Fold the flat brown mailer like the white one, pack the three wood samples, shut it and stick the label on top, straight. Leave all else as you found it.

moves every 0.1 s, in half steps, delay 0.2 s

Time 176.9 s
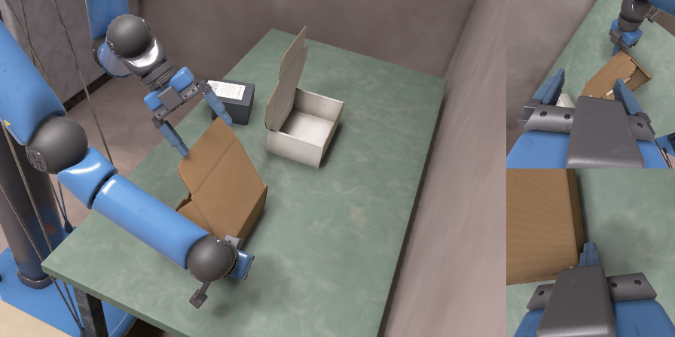C542 R513712410525576560592500461000e432636406 L494648432564571472423560477094e432650511

L490538506
L488544507
L489546504
L491548504
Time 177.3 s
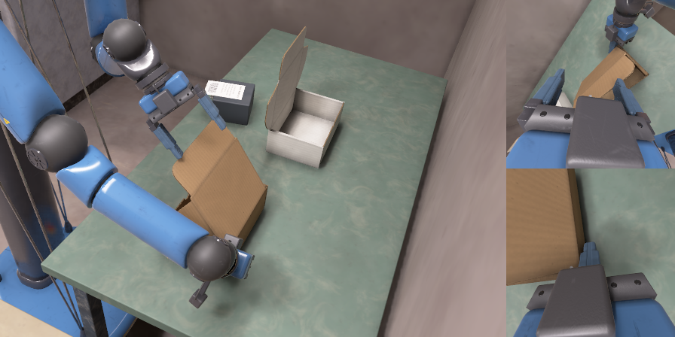C542 R513712410525576559592500461000e432636406 L490652433563572471422559478093e430651514

L493546503
L491542504
L489542504
L491542504
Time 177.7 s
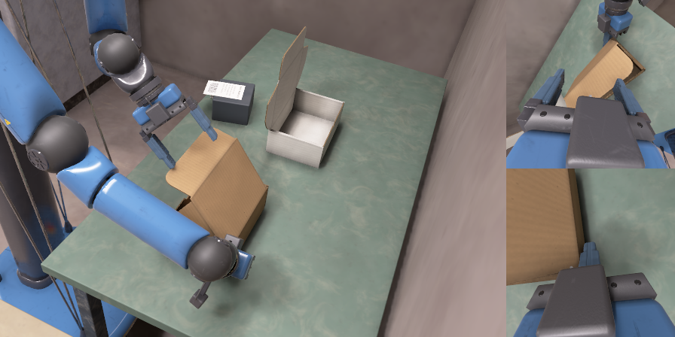C542 R513712410525576560592500461000e432636406 L487661435563572472422559478094e427652520

L493542503
L494542500
L496544500
L500548500
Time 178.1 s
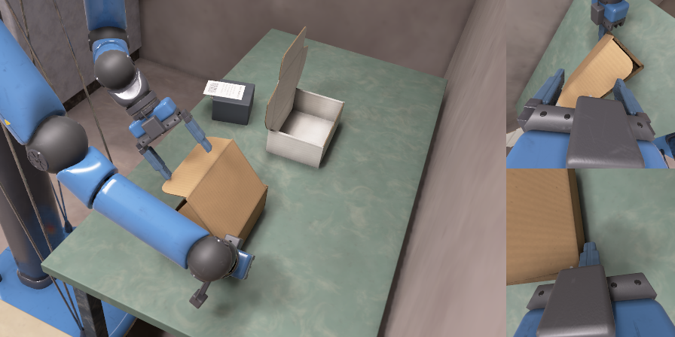C542 R513712410525576560592500461000e432636406 L484670436564572472423560478094e426652525

L504552499500500500500
L509546496504500509500
L517540493509500518500
L522536489512500525500
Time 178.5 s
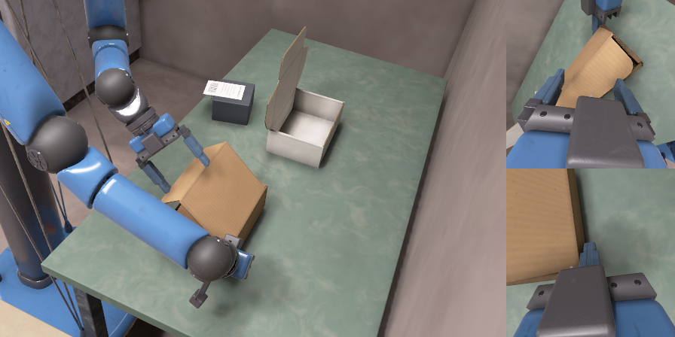C542 R513712410525576560592500461000e432636406 L484680436564572472423560478094e425652528

L522534489514500529500
L516532491514500529500
L509532496513498527500
L502528499512498530500
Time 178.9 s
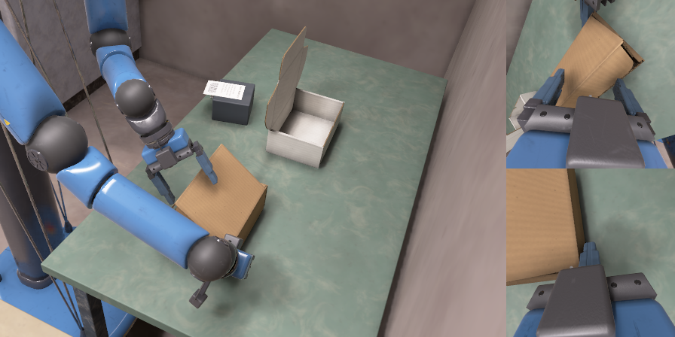C542 R513712410525576560592500461000e432636406 L488688434549584478413546482094e428652520

L498526501513500532500
L498522501514500535500
L498520501515500537500
L496522501515500537500
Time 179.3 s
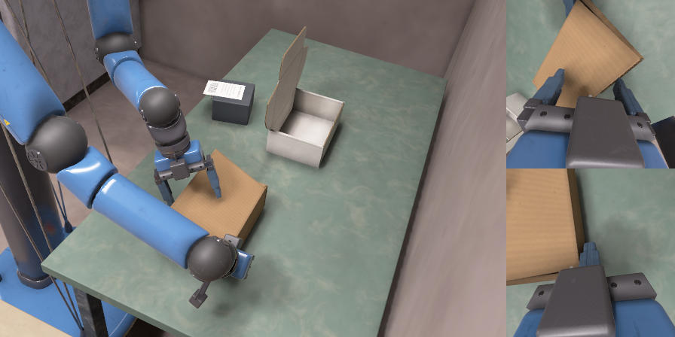C542 R513712410525576560592500461000e432636406 L488694434530595487405528486094e434650511

L494524502514500535500
L494528502513500533500
L494526502512500530500
L496516501506500519500
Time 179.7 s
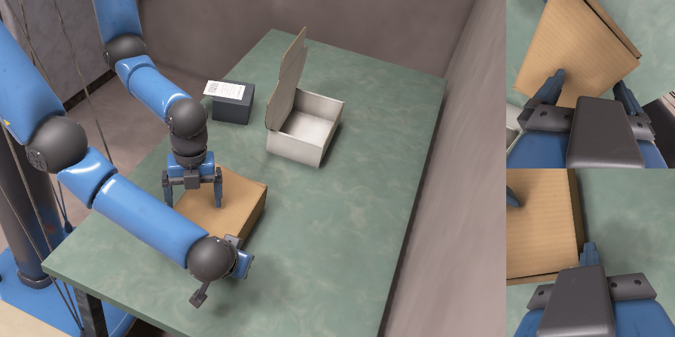C542 R513712410525576560592500461000e432636406 L487699434504600498401504488094e442647502

hold
hold
R501492493 L494502502500502500500
R504484483 L495490504499502496500
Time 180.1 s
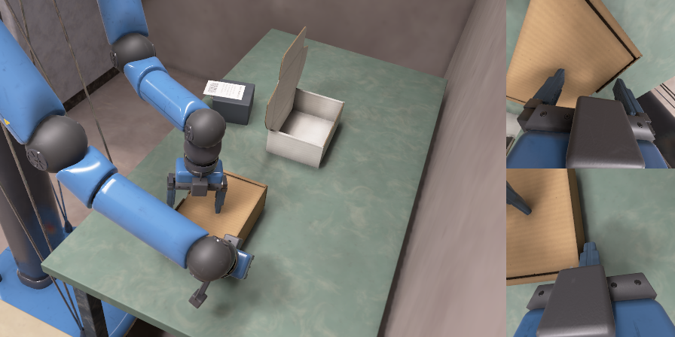C542 R513712410525576560592500461000e432636406 L487701434492600502401492487094e446644498

R510472470 L496466501494500490500
R509462462 L497448503491500478460
R503456454497508503500 L496454527491502467460
R492456452496518506500 L496468555493502460460
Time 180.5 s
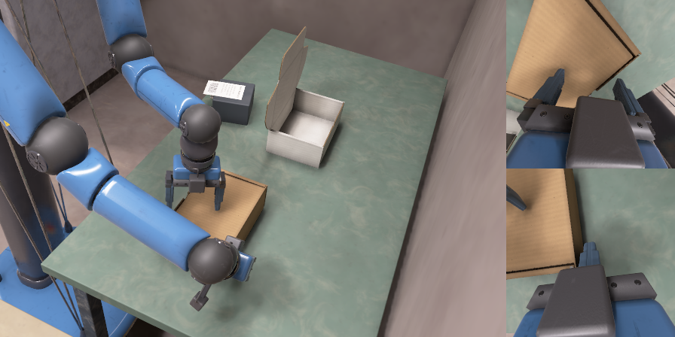C542 R514709406525576560592500461000e432635405 L487697434497600500401497488094e444646500

R473462459495530509500 L501484579497502456500
R454466466491542510500 L505496593500502452460
R434470475490548513500 L509502600499504449460
R418472483490550513500 L517504603500506446473
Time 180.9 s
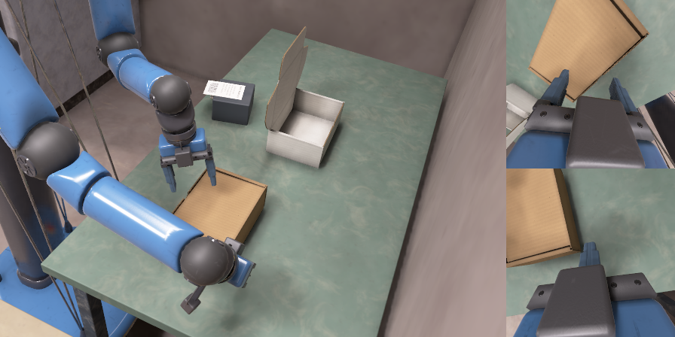C542 R512700396529579554586503450000e427638404 L487690445525597495404524489071e433651515

R408476489492552512500 L525506602502506445500
R400478492492552512500 L530506598502506445500
R397480496493552514500 L534506590500506446500
R395482495493552514500 L535506583500508446500
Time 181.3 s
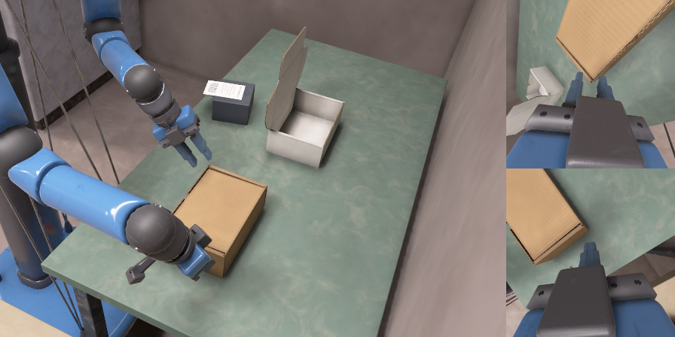C542 R495693392539586535561505421000e405649415 L490691467560580494420560492030e418651541

R396482492493552514500 L535504577502508445500
R399482491493550514500 L533500567502508445500
R418484489494542511500 L526498550500510451500
R442488491495530509500 L519496536500510457500
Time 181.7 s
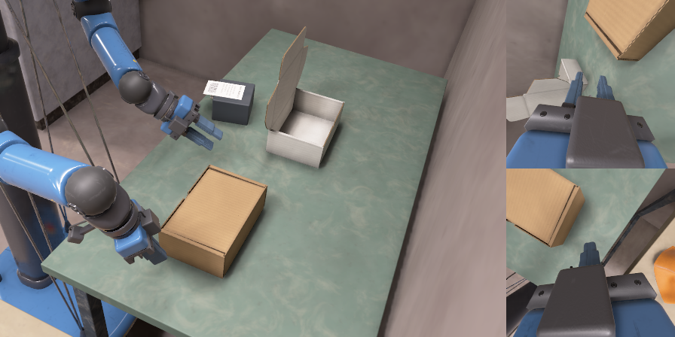C542 R472689390539591514525504403000e385652428 L498692485586550490450587496030e407645558

R460492490497522508500 L515496526502508461500
R477498492498514505500 L514492518501508465500
R493500499 L509490512501508470500
L502492506501506480500
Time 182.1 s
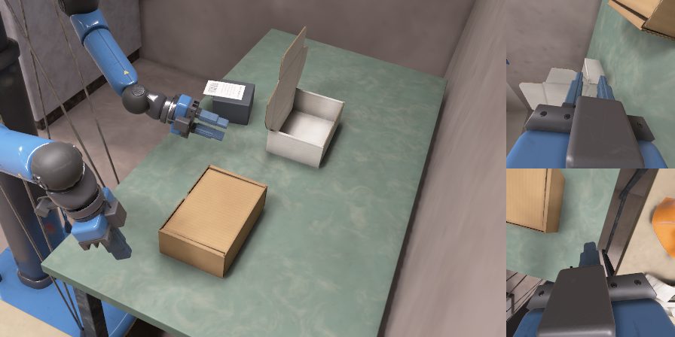C542 R458686388535594500500500400000e376652435 L502691495597518484481598499030e400643558

R500500500 L500496500
hold
hold
hold
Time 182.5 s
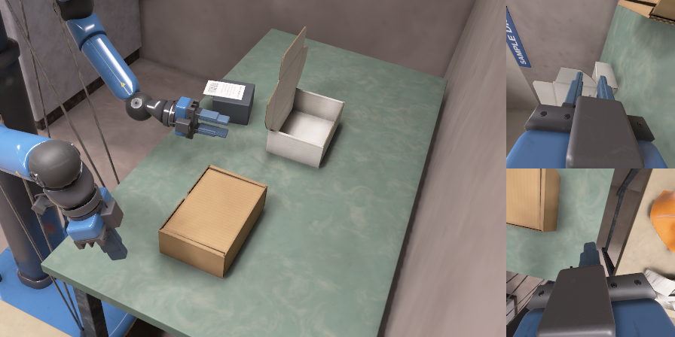C542 R457686388534594499498500400000e376651435 L503690496598504479496600500030e398644555

hold
hold
R500500500
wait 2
B499502501
B495506502
R500500500 B488511503
B482517503
